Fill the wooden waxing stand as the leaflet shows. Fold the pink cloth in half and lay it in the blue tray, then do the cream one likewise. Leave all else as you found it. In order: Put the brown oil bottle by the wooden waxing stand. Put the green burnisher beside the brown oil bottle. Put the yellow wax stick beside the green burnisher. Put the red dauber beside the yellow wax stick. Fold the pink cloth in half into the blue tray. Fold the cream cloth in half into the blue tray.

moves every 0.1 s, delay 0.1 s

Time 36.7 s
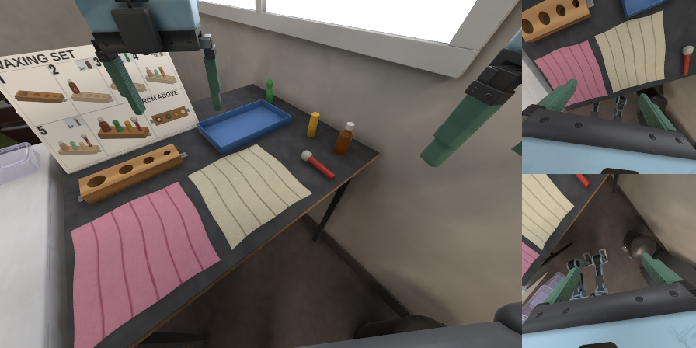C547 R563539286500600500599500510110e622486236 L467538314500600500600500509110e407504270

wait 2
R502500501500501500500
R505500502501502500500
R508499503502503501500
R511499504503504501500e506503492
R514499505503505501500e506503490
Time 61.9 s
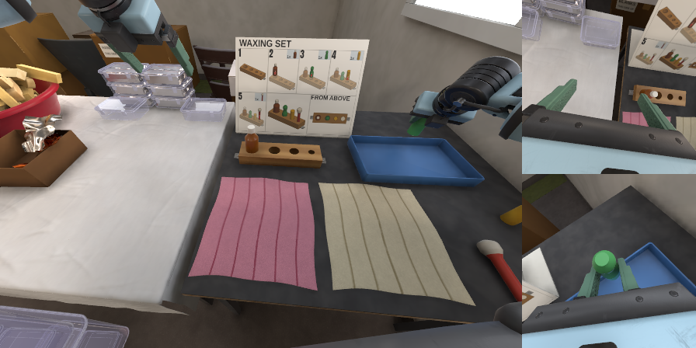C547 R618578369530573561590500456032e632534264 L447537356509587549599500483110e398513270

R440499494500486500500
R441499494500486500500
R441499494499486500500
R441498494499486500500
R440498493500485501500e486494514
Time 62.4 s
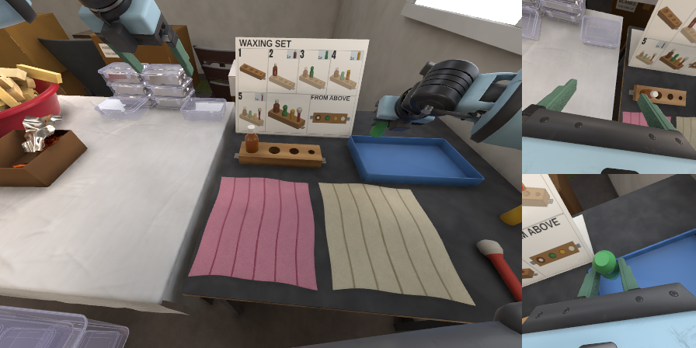C547 R586577365514573567598499480032e628532269 L447538356509587549599500483110e398513270

R440498493500485501500e483493516
R441498493500486500500e481493517
R441498493500486500500
R441498493500486500500
R441498493500486500500
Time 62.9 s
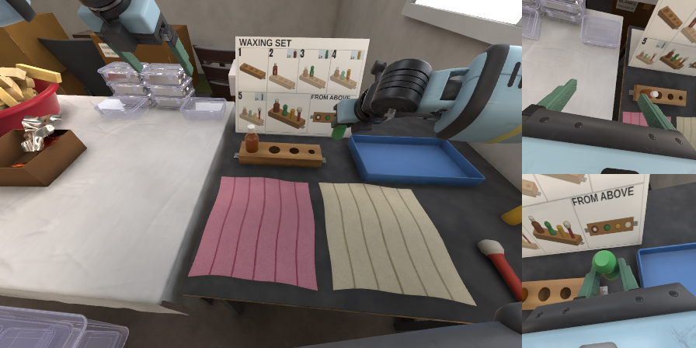C547 R554576361495573568600500507032e618528278 L447537356509587549599500483110e399512270

R441498493500486500500
R441498492500485501500e472495517
R442499492500486501500e472496516
R449501493501488500500e471498515
R458505494500490500500e476501512
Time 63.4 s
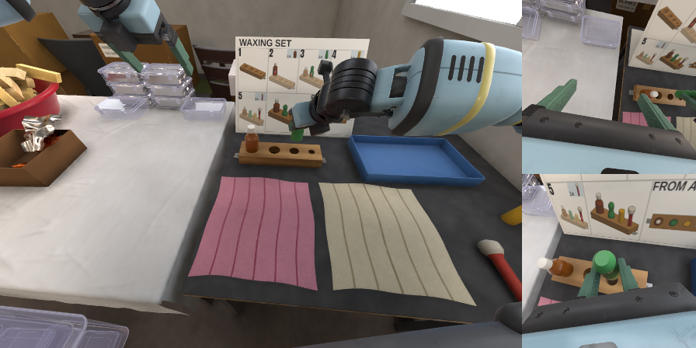C547 R522575357478573564594500533032e603527288 L447538356509587549599500483110e398512270

R474511496500493500500
R488514499
R497513500
R500509499
R500504499
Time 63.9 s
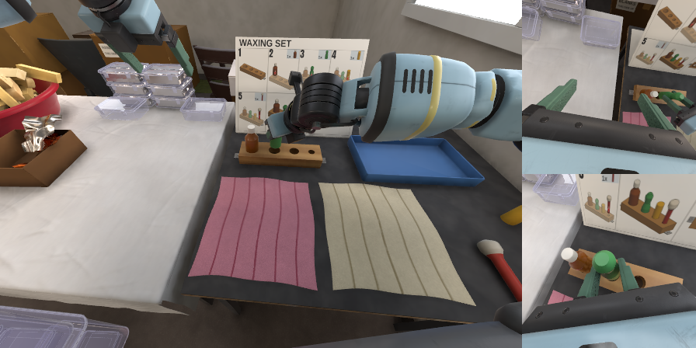C547 R510581355471573562591500542032e596529292 L447538356509587549599500483110e398513270

R500501500
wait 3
R500500500
R500501500
R500503500
R499504500
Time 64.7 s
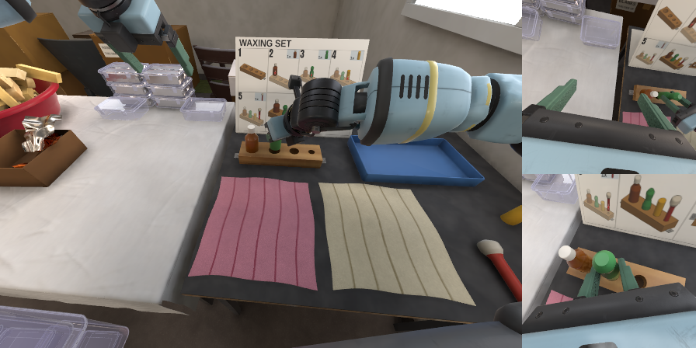C547 R510582355471573562591500542032e596530292 L447538356509587549599500483110e398513270

R499505500
R499505500
R499506500
R500506500
R500505500
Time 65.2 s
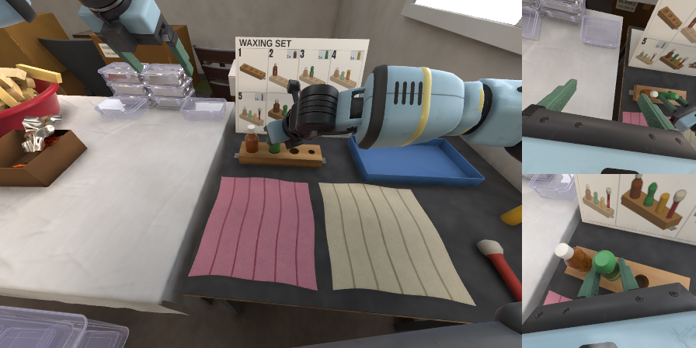C547 R509585355471573562591500542032e595532293 L447538356509587549599500483110e398513270

R500505500
R500505500
R500506500
R500506500
R500506500
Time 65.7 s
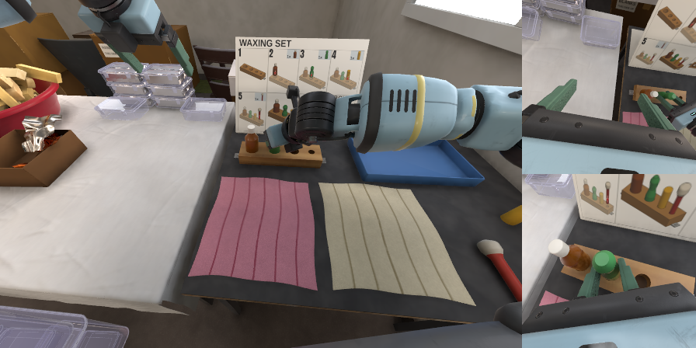C547 R509587355471573562591500542032e595533293 L447538356509587549599500483110e398513270

R500505500
R500505500
R500505500
R500505500
R500504500
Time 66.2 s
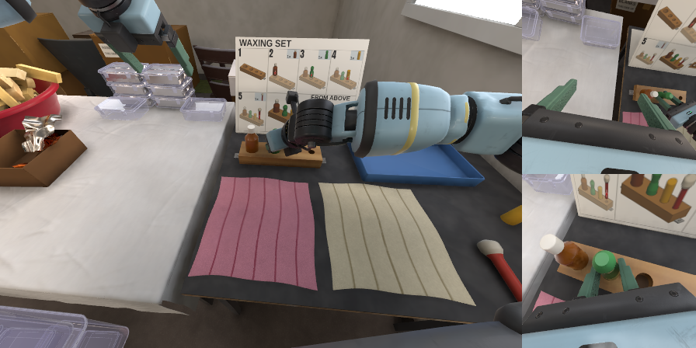C547 R509590355471573562591500542032e595535293 L447538356509587549599500483110e398513270

hold
hold
R500502500500500500512
hold
hold
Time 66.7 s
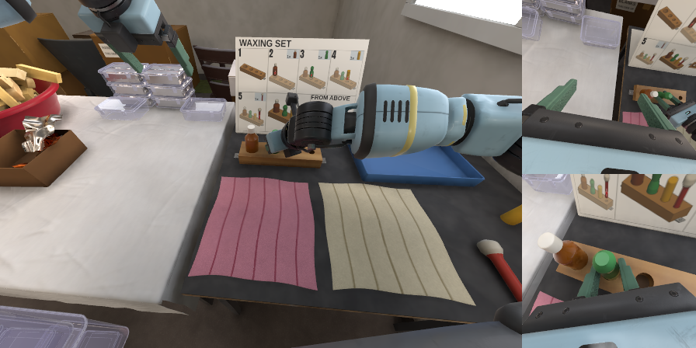C547 R509591355471573562591500542041e595535293 L447538356509587549599500483110e398513270

hold
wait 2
R501497498
R503493494
R505486489
R507480485
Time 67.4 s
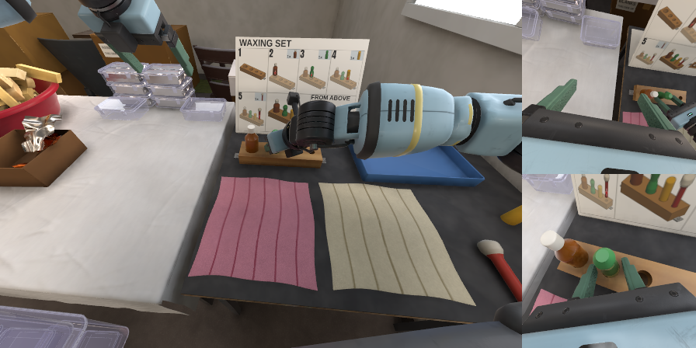C547 R510590354471573562591500542044e596535293 L447538356509587549599500483110e398513270

R509476483
R509474481498500500500e512481492
R508468484493502497500
R506463488487505495500
R503467492485505494500
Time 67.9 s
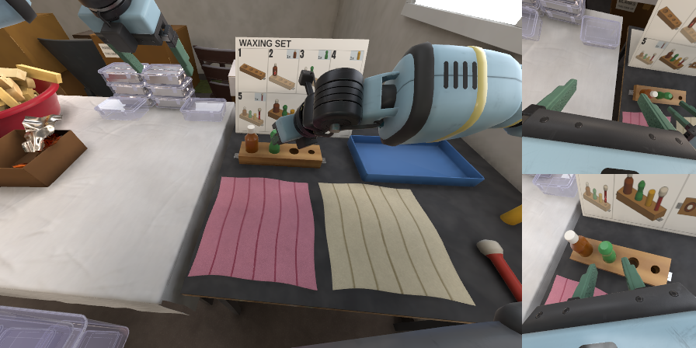C547 R514575345474577558592500540044e602526289 L447538356509587549599500483110e398513270

R501475496487504495500
R501486498492503497500
hold
hold
R500500501
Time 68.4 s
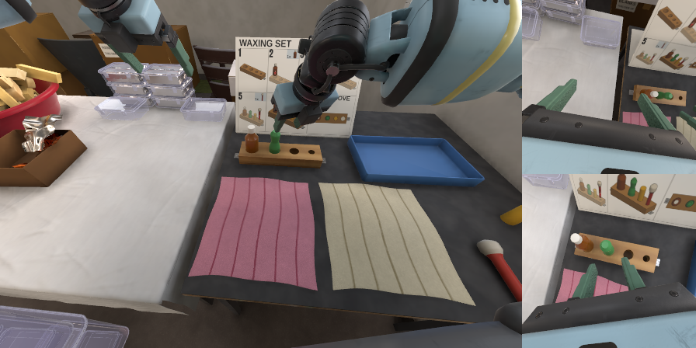C547 R515566343482587546594500535044e597518289 L447538356509587549599500483110e398513270

B500500499
B500500492
B500500479
B500500465
B500501452
B499501440
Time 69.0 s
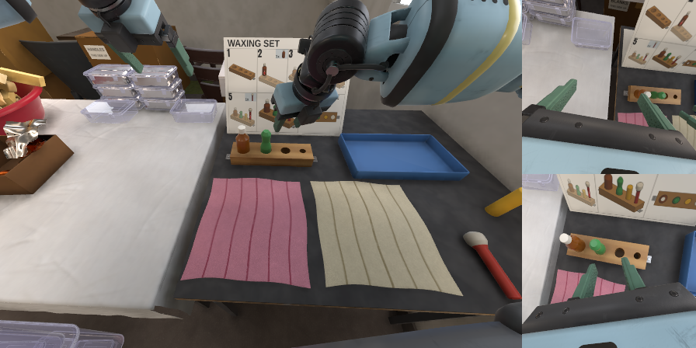C547 R515566343482587546594500535044e597518289 L447538356509587549599500483110e399513270

B499501432
B499500428
B500500426
B500501428
B500501433
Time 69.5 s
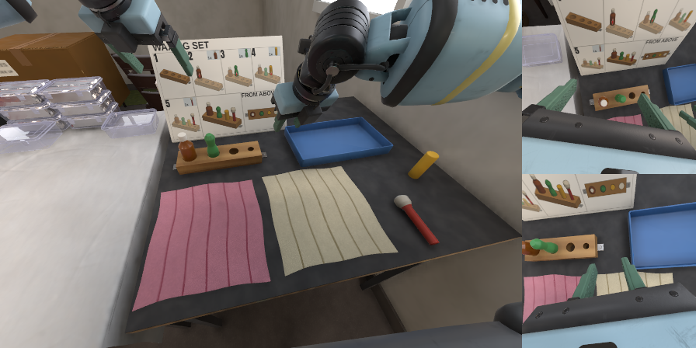C547 R515566343482587546594500535044e597518289 L447538356509587549599500483110e398513270

B499501440
B499500451
B500500464
B500500479
hold
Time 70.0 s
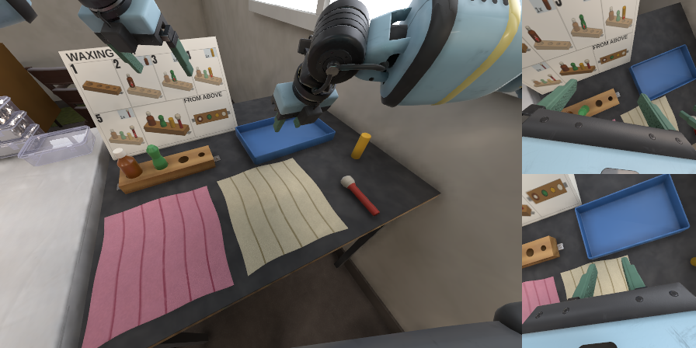C547 R515566343482587546594501535044e596518289 L447538356509587549599500483110e398513270

hold
hold
hold
hold
R507502501501505500500
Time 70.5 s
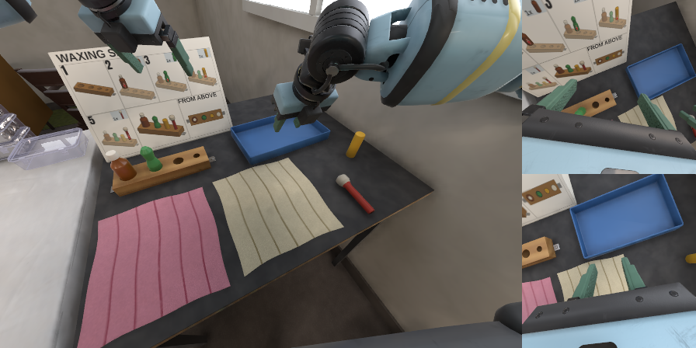C547 R515566343482587546594500535044e597518289 L447538356509587549599500483110e398513270

R516504503502511499504
R530507506504520499500
R542510508506529499503
R550512509507534498500
R553513509507536497503
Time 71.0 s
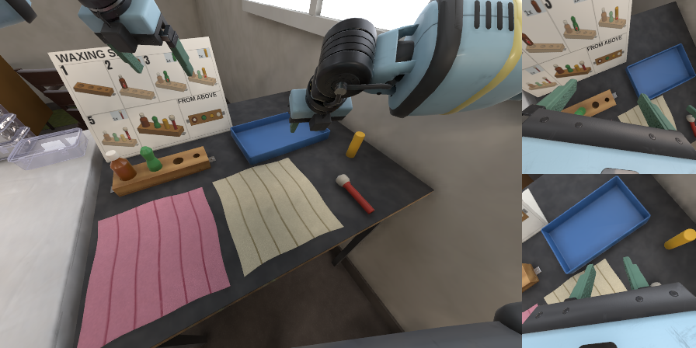C547 R530569346501583555600498501051e600518287 L447538356509587549599500483110e398513270

R554513508507537498500e503502499
R554513507507537498503e502503500
R552511506507535498500e501505501
R547512504506532498500
R535509503504525498500
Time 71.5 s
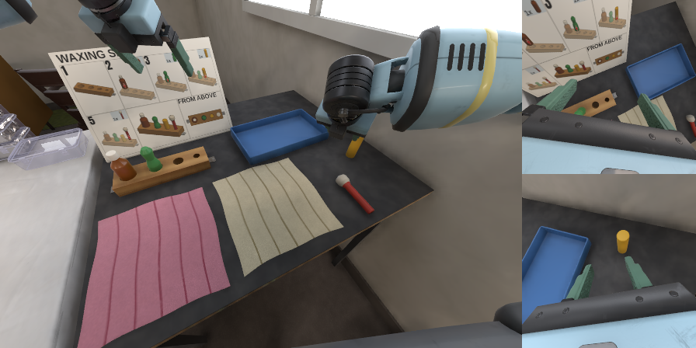C547 R558576350541576551579499439057e603520287 L447538356509587549599500483110e398512270

R521505502503516499500
R509502500
R503501500500502499500
R500500500
R499500500500500500500
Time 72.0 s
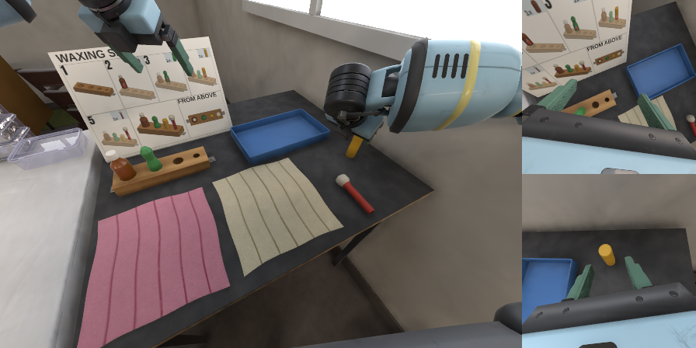C547 R566578351552573544565500424057e602522287 L447537356509587549599500483110e398513270

hold
hold
R504506504
R508513508
R513521513
R516525515500500500495
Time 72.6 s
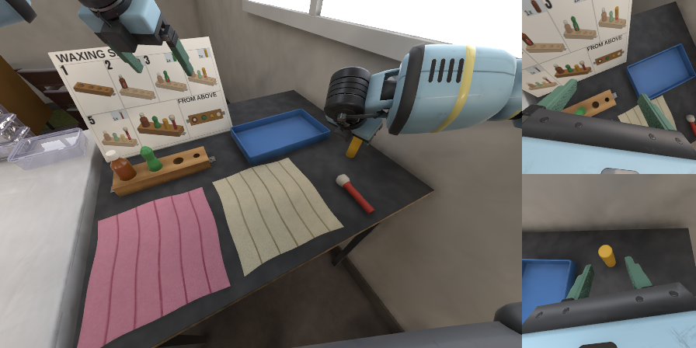C547 R568581352552573544565500424057e603524288 L447538356509587549599500483110e399513270

R516524515
R514520512500500500497
R510514509
R506510505
R503504503
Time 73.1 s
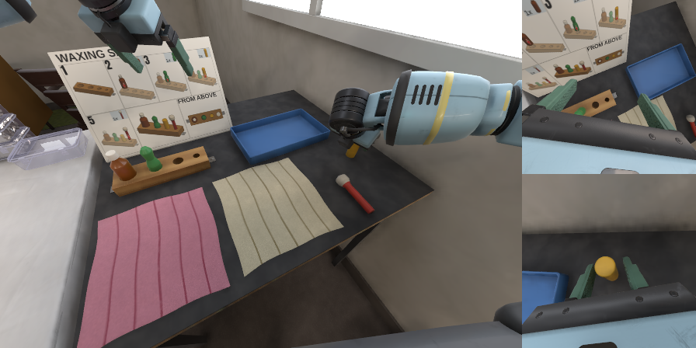C547 R575592359552573544564500424050e604530288 L447538356509587549599500483110e398513270

hold
hold
R500500500500500500460
R500500500500500500460
R500500500500500500460
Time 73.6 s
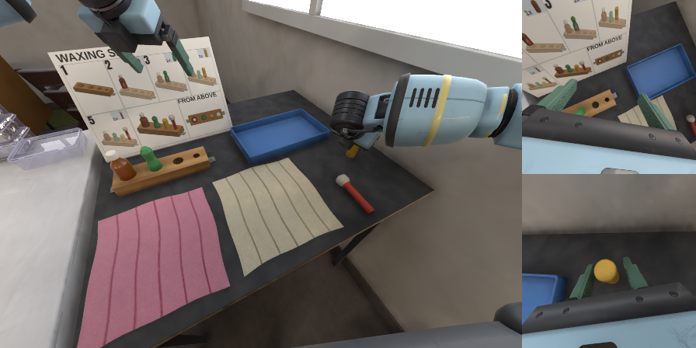C547 R576593360552573544565500424043e604531288 L447538356509587549599500483110e398513270

R500500499500500500471
hold
R500500500
hold
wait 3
R500494500 L491500499
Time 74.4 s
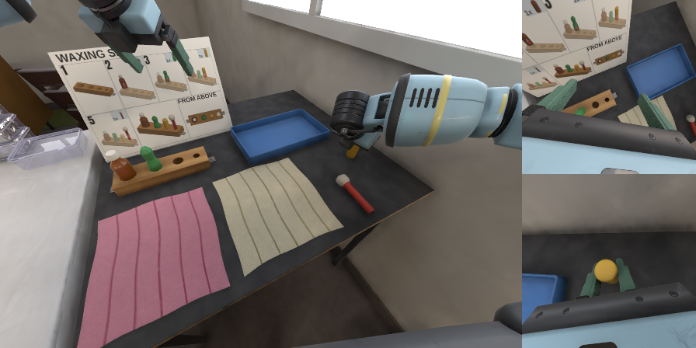C547 R576593360552573544564500424027e604531288 L447538356509587549599500483110e398513270

R499488500 L479500498
R498477499500499500500 L461500496
R494470499500498500500 L448500495
R482472499500493500500 L441500494500499500500e471506479
R467480498500488500500 L442500494e475504480
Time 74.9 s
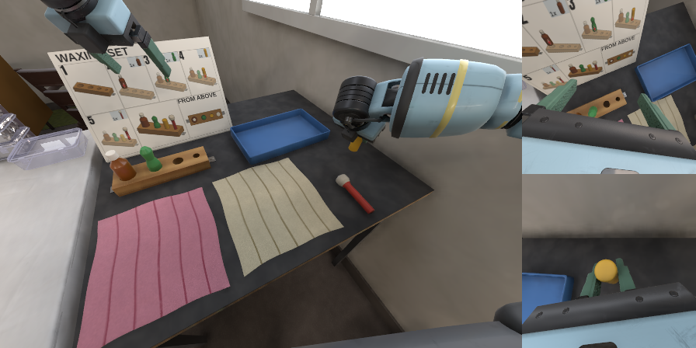C547 R575584360551573545566500425027e605527287 L432537355509587549599500483110e390515265

R453489497500483500500e487489504 L456499496
R444495497500479500500e482492507 L472500497
R439498496500477500500e481496508 L488500499
R438499495500476500500e480497508
R438498495500476500500e478497508
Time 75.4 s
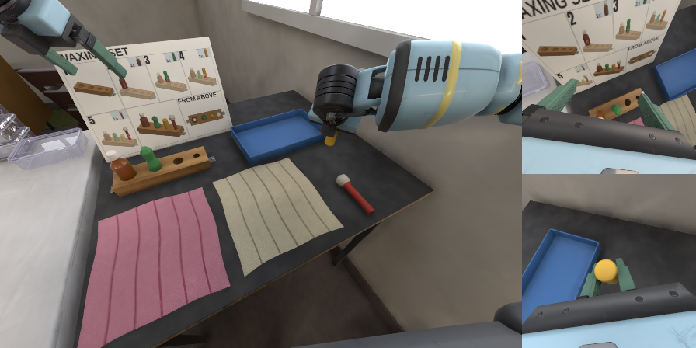C547 R550578358534573559586500450027e597522290 L412538353509587549599500484110e382517258

R438498495500477500500e479498507
R438498495500477501500e477498507
R438498494500476500500
R438497494500476500500 L500500499
R437498493500477500500
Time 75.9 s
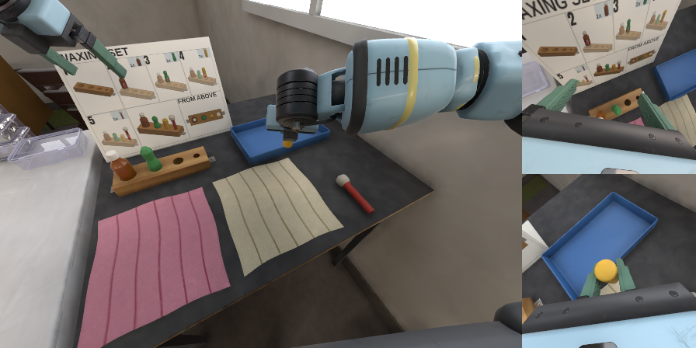C547 R516577355506573568600500491027e585521294 L412537353508587549599500484110e382517258

R437497493500477501500
R438498492500476501500
R439498492501476500500
R439498492501477500500
R438497492500477500500e465504501
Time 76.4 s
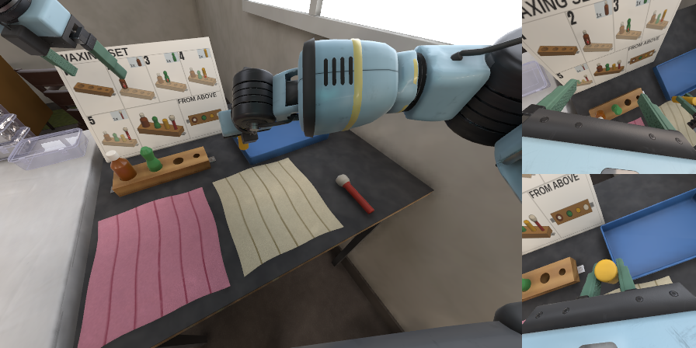C547 R483576351477573564594499535027e569523297 L412538353508587549599500484110e381517258

R439498491500477500500e465505500
R439497491500476501500
R440498491500477501500
R446501492500479500500
R455504492500482500500
